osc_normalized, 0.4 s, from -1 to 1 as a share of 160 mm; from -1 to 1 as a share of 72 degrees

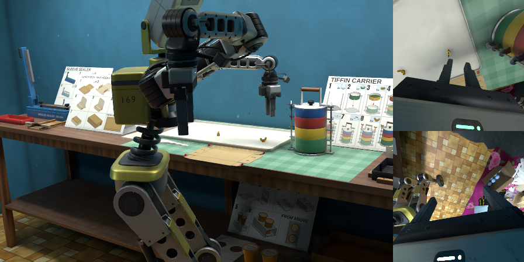R 160 -554 1116, 0 0 -100, 0 -100 0, 110. L 398 474 917, 0 0 -100, 36 -93 0, 28. Base. Camera 279 -1590 1349, -9 97 -23, 100 8 -5

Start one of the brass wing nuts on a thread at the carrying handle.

[0.000, 0.000, 0.000, 0.000, 0.000, 0.000, -1.00, -0.155, 0.124, -0.359, -0.001, 0.002, 0.108, 0.49, 0.000, 0.000, 0.000]
